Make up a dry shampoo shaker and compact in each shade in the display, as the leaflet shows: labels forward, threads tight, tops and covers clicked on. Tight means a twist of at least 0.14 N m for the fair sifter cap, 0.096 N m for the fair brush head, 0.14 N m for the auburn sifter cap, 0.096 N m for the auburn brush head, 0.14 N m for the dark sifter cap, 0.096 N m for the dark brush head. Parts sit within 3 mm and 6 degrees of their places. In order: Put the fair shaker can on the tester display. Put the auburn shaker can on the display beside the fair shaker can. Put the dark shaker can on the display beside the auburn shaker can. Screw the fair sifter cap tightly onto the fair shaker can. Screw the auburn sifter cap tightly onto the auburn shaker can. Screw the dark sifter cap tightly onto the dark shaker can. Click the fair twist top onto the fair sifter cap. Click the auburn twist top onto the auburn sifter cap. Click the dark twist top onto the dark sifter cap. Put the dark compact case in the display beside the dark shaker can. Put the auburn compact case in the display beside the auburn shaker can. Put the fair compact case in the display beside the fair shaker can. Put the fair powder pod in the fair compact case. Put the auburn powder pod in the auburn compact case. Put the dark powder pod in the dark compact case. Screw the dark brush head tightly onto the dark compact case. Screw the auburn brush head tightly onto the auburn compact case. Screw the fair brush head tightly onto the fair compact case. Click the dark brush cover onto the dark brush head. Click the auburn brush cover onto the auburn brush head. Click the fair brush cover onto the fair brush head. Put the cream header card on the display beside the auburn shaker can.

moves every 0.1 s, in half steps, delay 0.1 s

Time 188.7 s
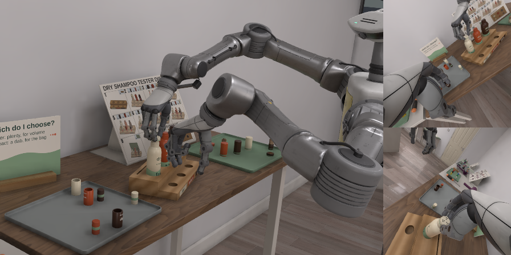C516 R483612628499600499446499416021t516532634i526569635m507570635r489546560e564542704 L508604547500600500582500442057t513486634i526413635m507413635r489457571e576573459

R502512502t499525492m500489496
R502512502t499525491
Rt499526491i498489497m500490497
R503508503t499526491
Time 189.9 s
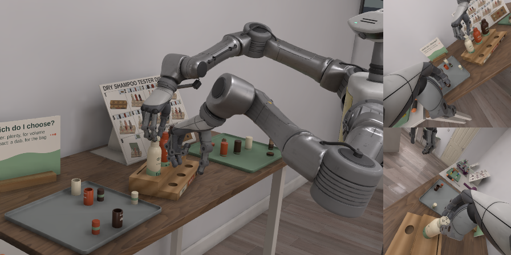C516 R483612628499600499446499416021t515532634i526569635m507570635r489546560e564541703 L508604547500600500582500442057t513486634i526413635m507413635r489457571e576573459

R504500501498494500500t499525491
R504506501498484500500t499525491
R502510502500482500500t498525491
R502506502500488500500t498525491
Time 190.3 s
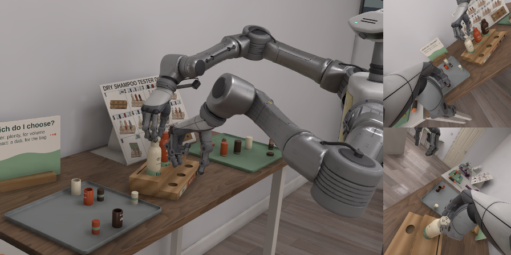C516 R484612627499600498452498412021t515532634i526569635m507570635r489546560e563544704 L508604547500600500582500442057t513486634i526413635m507413635r489457571e576573459

Rt498525491
Rt498525491
Rt498525491m499488495
Rt498524491
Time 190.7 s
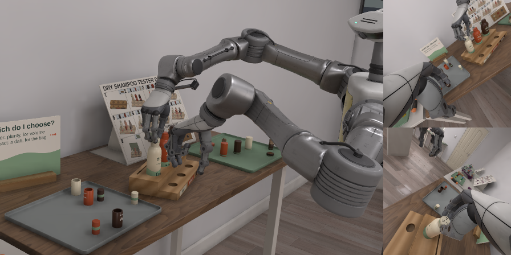C516 R483613628499600498455498411021t516532634i526569635m507570635r489546560e562546704 L508604547500600500582500442057t513486634i526413635m507413635r489457571e576573459

Rt498523492i498488496m500489496
R503500503500492500500t498521493i499489497m500490496
R503500503500484500500t497520494i499490497
R502500500500486500500t497519494m500491497
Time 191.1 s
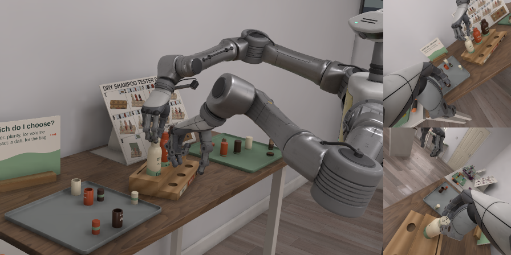C516 R484613628499600498458498409021t516532634i526569635m507570635r489546560e562547704 L508604547500600500582500442057t513486634i526413635m507413635r489457571e576573459

R502498500t497518494i498491497
Rt497518494m500492497
Rt497518495
R503500503500498500500t497517495i498492498
R503500503500486500500t497517495
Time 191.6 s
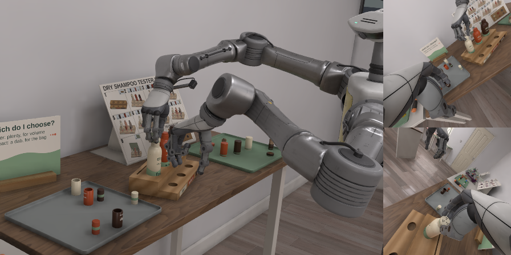C516 R484613628500600498462498407022t515531634i526569635m507570635r489546560e561549703 L508604547500600500582500442057t513486634i526413635m507413635r489457571e576573459

R502500500500476500500t497517495
R502500500500480500500t497517495
Rt497517495
Rt497517495
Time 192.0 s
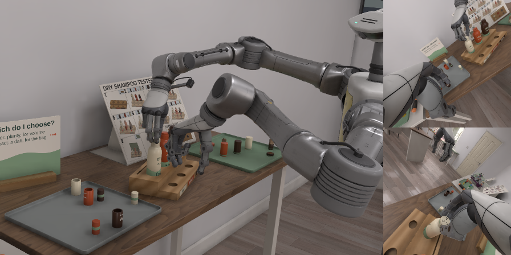C516 R483613628500600498474498404022t515531634i526569635m507570635r489546560e560553702 L508604547500600500582500442057t513486634i526413635m507413635r489457571e576573459

Rt497517495
Rt497517495
Rt497517495
R502498500500496500500t497517495
R502498502500484500500t497517495
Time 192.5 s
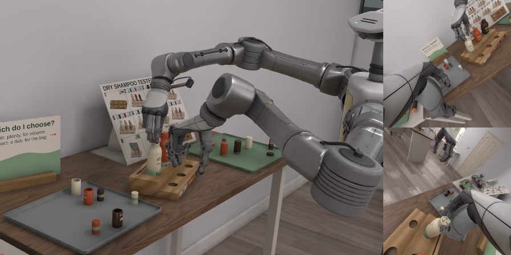C516 R483613628500600499474499403022t515531634i526569635m507570635r489546560e560553702 L508604547500600500582500442057t513486634i526413635m507413635r489457571e576573459

R502500502500472500500t497517495e484520472
R502500502500478500500t497517495
R504498501t497517495
Rt497517495
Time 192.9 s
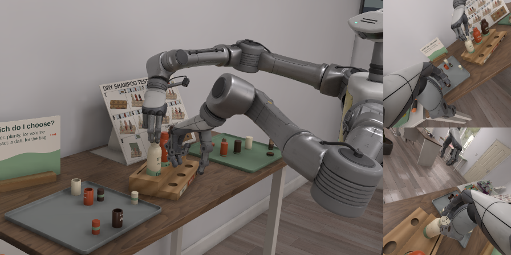C516 R483613628500600498488498401022t515531634i526569635m507570635r489546560e558555699 L508604547500600500582500442057t513486634i526413635m507413635r489457571e576573459

Rt496517495
Rt496517495
R502500500t497520494i499490497m499491497
R502502500t499529489i498486495m499487495r500500501
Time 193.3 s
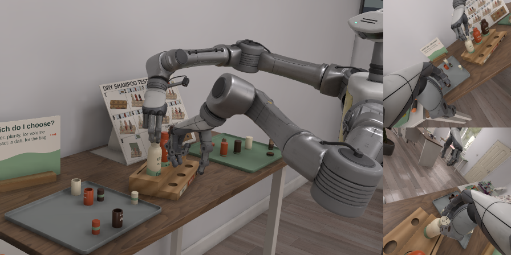C516 R483613628500600499488499401022t515531634i526569635m507570635r489546560e558555699 L508604547500600500582500442057t513486634i526413635m507413635r489457571e576573459

R504506501t499530489m499486495
R503508503t499531488i497485495m500485494
R503510503t499530489
R503510503t499530489r500500499
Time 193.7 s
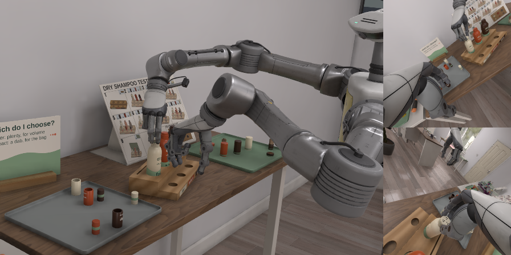C516 R483614628500600499488499401021t516532634i526568635m507570635r489546561e558556699 L508604547500600500582500442057t513486634i526413635m507413635r489457571e576573459

Rt499530489
R503502503t499530488
R503496503t499530488
R503490503t499530488
R504486501t499530489
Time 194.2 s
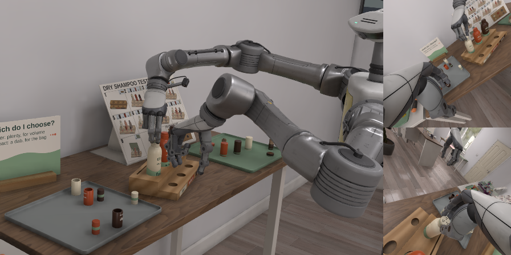C516 R483613628500600499488499401021t516532634i526569635m508570635r489546560e558556699 L508604547500600500582500442057t513486634i526413635m507413635r489457571e576573459

R504486501t499530489
Rt499530489
Rt499530489
Rt499530489
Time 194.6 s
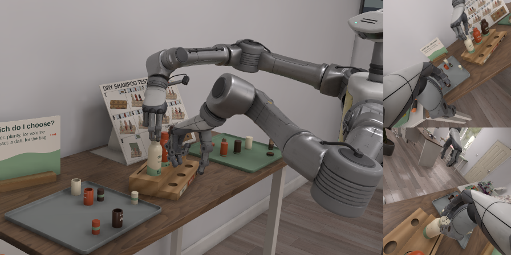C516 R483612628500600499488499401021t516532634i526569635m508570635r489546560e558555699 L508604547500600500582500442057t513486634i526413635m507413635r489457571e576573459

R502500500500498502500t499530489
R502504500500490502500t499530489
R504508501500484500500t499530489
Rt499530489
R503502503500496500500t499530489
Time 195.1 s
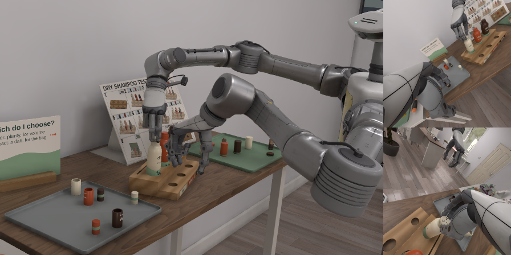C516 R483613628500600499494499400021t515532634i526569635m508570635r489546560e557557697 L508604547500600500582500442057t513486634i526413635m507413635r489457571e576573459

Rt499530489
Rt499530489
Rt499530489
R502498500t499530489
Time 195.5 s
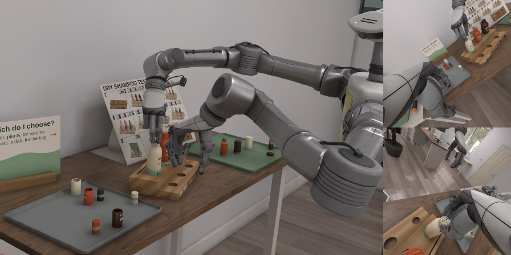C516 R483613628500600499496499400021t515532634i526568635m508570635r489546560e557557697 L508604547500600500582500442057t513486634i526413635m507413635r489457571e576573459

Rt499530489
Rt499530489
Rt499523492i498489496m499489495
Rt499508498i499496499m500496499
Rt500499500i500501500m500501500
hold
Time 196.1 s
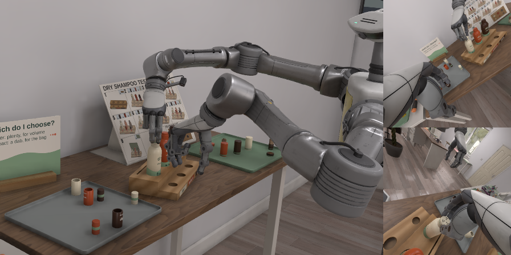C516 R483613628500600499496499400023t515531634i526569635m508570636r489546560e557557697 L508604547500600500582500442057t513486634i526413635m507413635r489457571e576573459

Ri500501500m500501500
Rt500500499i500501500m500501500
Rt500498500i500503500m500503500
Rt499494500i500507500m500506500r500499503
R504494501t499493500i500508499m500508499r500499506
R504476501i500505500m499504500r500499506
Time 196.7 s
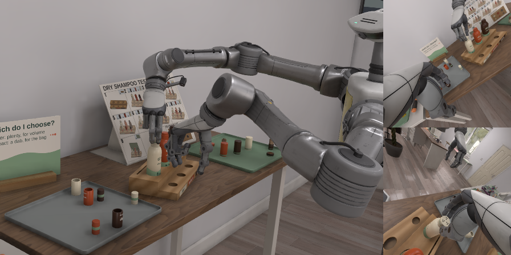C516 R483613628500600499496499400030t515528634i526574636m508575636r489546560e557557697 L508604547500600500582500442057t513486634i526413635m507413635r489457571e576573459

R507454506t500498500r500499506e503476497
R523444526r500499505e516468522
R541448548r500499504e526470547
R556474572r500499503e541484573
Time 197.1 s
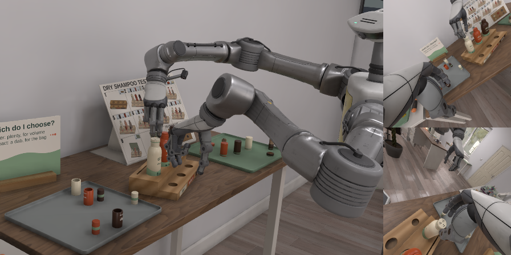C516 R485606629500600499496499400040t514523634i526579635m507579636r489544568e559553699 L508604547500600500582500442057t513486634i526413635m507413635r489457571e576573459

R565506584e549496583
R569528587
R567532585
R568532583
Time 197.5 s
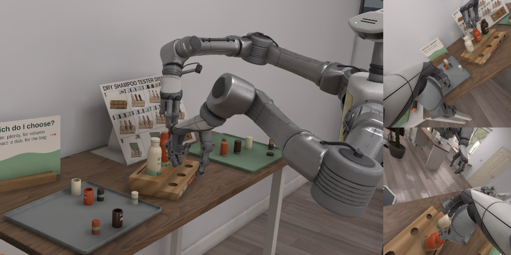C516 R497605645499600499496499400040t514523634i526579636m507579636r489543571e569550717 L508604547500600500582500442057t513486634i526413635m507413635r489457571e576573459

R568532583500500498500e559512566
R567534585e562508561
R566534588e563512557
R562534590e564518553
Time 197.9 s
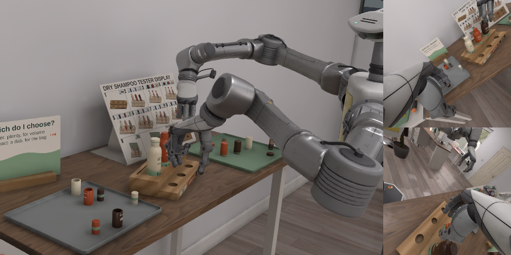C516 R510612662499600499496499400040t514523634i526579636m507579636r489543571e583552732 L508604547500600500582500442057t513486634i526413635m507413635r489457571e577573459

R555534592e563516547
R546534596e559516540
R540532599e556518535
R533532602e545514526
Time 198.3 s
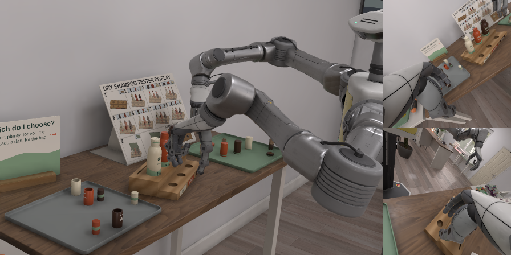C516 R521619681499600499496499400040t514523634i526579636m507579636r489543571e597555743 L508604547500600500582500442057t513486634i526413635m507413635r489457571e576573459

R528532603502502498500
R524530604
R524528604
R525530602
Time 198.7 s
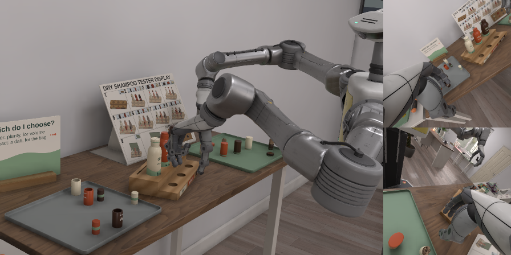C516 R527626703500600499495499400040t514523634i526579636m507579636r489543571e607558748 L508604547500600500582500442057t513486634i526413635m507413635r489457571e576573459

R525530602e521512509
R522530603
R523530601
R523538597
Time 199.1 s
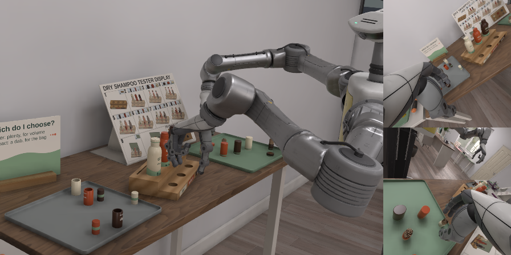C516 R531632724500600499495499400040t514523634i526579636m507579636r489543571e613561751 L508604547500600500582500442057t513486634i526413635m507413635r489457571e576573459

R521542591
R513540560e486520497
R506532528
R502520509
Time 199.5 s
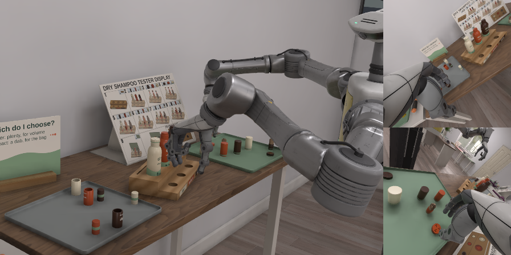C516 R535641742500600498495498400040t514523634i526579636m507579636r489543571e614567752 L508603547500600500582500442057t513486634i526413635m507413635r489457571e576573459

R502512502
R502506500
hold
R502500498
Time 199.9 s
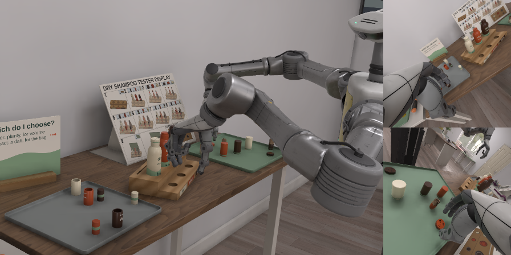C516 R535644744500600499495499400040t514523634i526579636m507579636r489543571e613568751 L508604547500600500582500442057t513486634i526413635m507413635r489457571e576573459

hold
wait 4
R500498498
hold
hold
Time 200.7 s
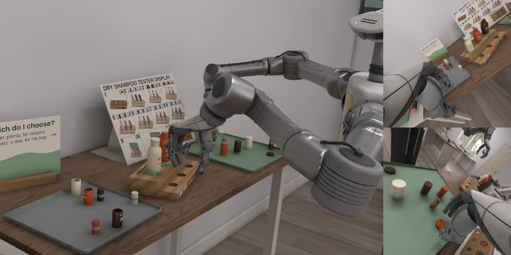C516 R535645744500600500495500400040t514523634i526579636m507579636r489543571e613568751 L508604547500600500582500442057t513486634i526413635m507413635r489457571e576573459

hold
R501512496
R501526496502500500500
R501530496
R500526498
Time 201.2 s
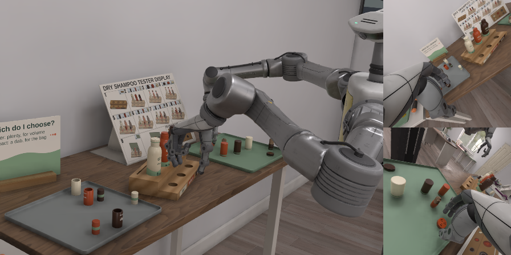C516 R535648743500600500495500400040t514523634i526579636m507579636r489543571e612569751 L508604547500600500582500442057t513486634i526413635m507413635r489457571e576573459

R502516498
hold
hold
hold
R500498498t500503500i500496500m500496500
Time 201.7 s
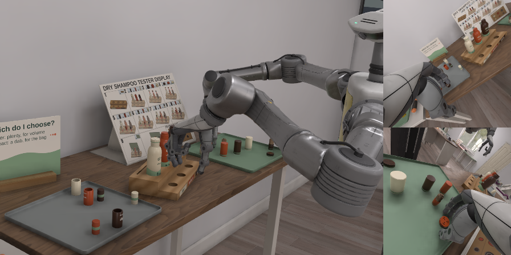C516 R535651743500600500495500400040t514523634i526579636m507579636r489543571e612571751 L508603547500600500582500442057t513486634i526413635m507413635r489457571e576573459

R500500500t501506500i500493500m500492500
R500500500t501509501i500490500m500490500
R500500498498502500500t502510501i500494500m500494500
R502498498t501504500i499494500m500494500
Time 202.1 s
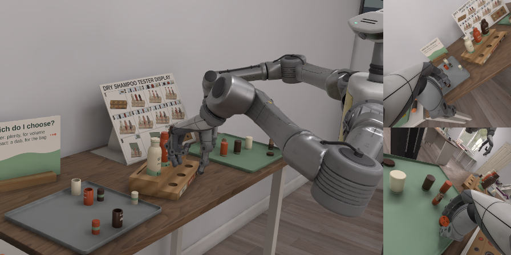C516 R534651743500600500495500400025t515529635i526571636m507570636r489543571e611572751 L508604547500600500582500442057t513486634i526413635m507413635r489457571e576573459

R502500498500500500500t500504498i499498499m500498499
Rt501510496i499494498m500495497r500501498
Rt501517495i499492497m500493496r500500497
Rt501517495r500500497
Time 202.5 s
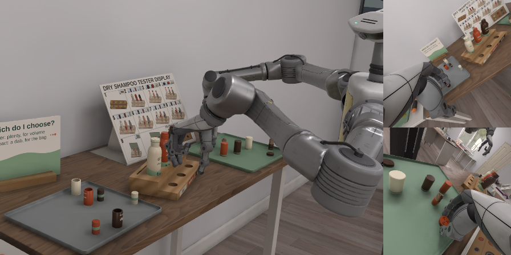C516 R534652743500600500494500400023t515530634i526570635m507569635r489544570e611572751 L508604547500600500582500442057t513486634i526413635m507413635r489457571e576573459

R502494498t501517495i498491497m500492497r500500497
R501476496t501517496i498491498r500500497
R499456485500502500500t501516496r500500497
R495444458500506500500t501517496r500501497e506464501
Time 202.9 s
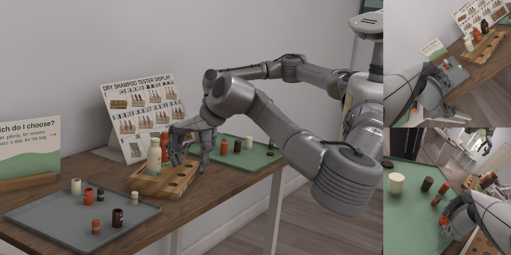C516 R534649742500600500494500400022t515531634i526569635m507568635r489544566e612571751 L508604547500600500582500442057t513486634i526413635m507413635r489457571e576573459

R489442428500512500500t501517495r500501497
R483444408500514500500t501517495m499493498r500501497
R485452402500514500500t501517495r500501497
R483456400498514502500t501517495i499491497
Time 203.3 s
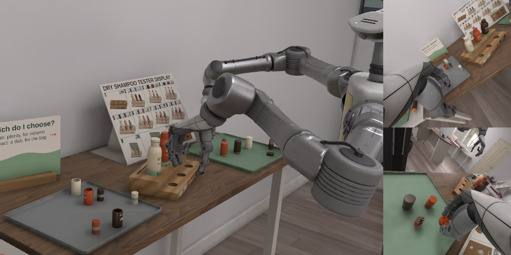C516 R531637727500600501486501401022t515531634i526569636m507568635r489545562e614563752 L508604547500600500582500442057t513486634i526413635m507413635r489457571e576573459

R483458400498514502500t501516495r500501498e489474493
R483456402498514502500t501516495r500501499
R481456400498514500500t501516495
R477458401498514500500t501516495
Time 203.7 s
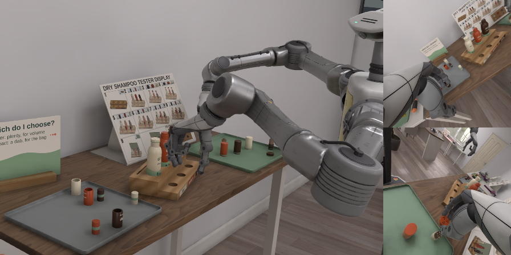C516 R528629707500600500476500403021t515531634i526569635m506568635r489546560e613558751 L508604547500600500582500442057t513486634i526413635m507413635r489457571e576573459

R472458404500514502500t500516495e461478481
R465456408500514502500t500516495e454474475
R458454411498514502500t500516495e445474469
R451454415498514502500t500516495
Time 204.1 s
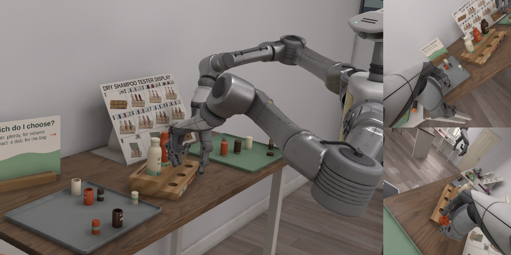C516 R521620687501600501466501406021t515531634i526569635m506568635r489546560e606553747 L508604547500600500582500442057t513486634i526413635m507413635r489457571e576573459

R442452421500514502500t500516495
R437454425500514502500t500516495
R436454426500514502500t500516495
R436454428500514502500t500516495e434476444
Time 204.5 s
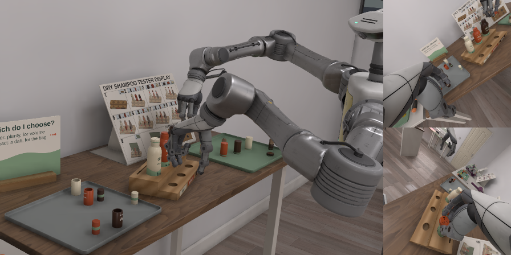C516 R508611670501600500457500410021t515531634i526569635m506568635r489546560e593548739 L508604547500600500582500442057t513486634i526413635m507413635r489457571e576573459

R434454428500514502500t500516496e434474438
R434460428500514502500t500516496e435478434
R438470431500514502500t500516496e441486436
R457490452t500516495
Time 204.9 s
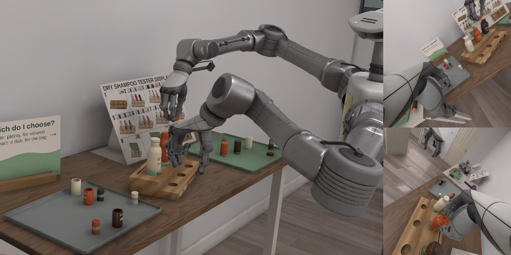C516 R496603656501600500449500414022t515531634i526569635m506568635r489546560e580543726 L508604547500600500582500442057t513486634i526413635m507413635r489457571e576573459

R479508477500504502500t500516495
R493514494t500516495
R498510500500502502500t500516495
R500504500t500516495
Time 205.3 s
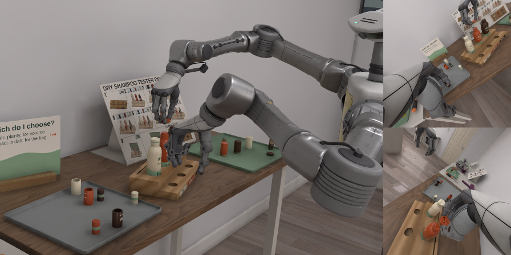C516 R489603649501600500446500416021t515531634i526569635m506568635r489546560e574543720 L508604547500600500582500442057t513486634i526413635m507413635r489457571e576573459

Rt499516495
R502500500t499516495
R502500500t499516495
Rt499516496
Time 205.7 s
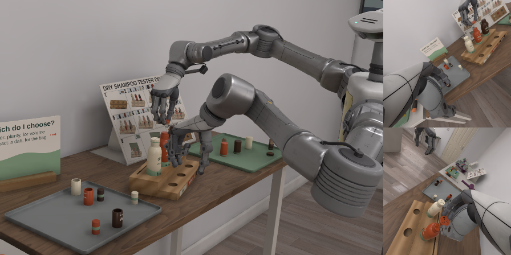C516 R489604649500600500445500416021t515531634i526569635m506568635r489546560e574543720 L508604547500600500582500442057t513486634i526413635m507413635r489457571e577573459

Rt499516496
Rt499516496
Rt499516495
Rt499516495
Rt499516495
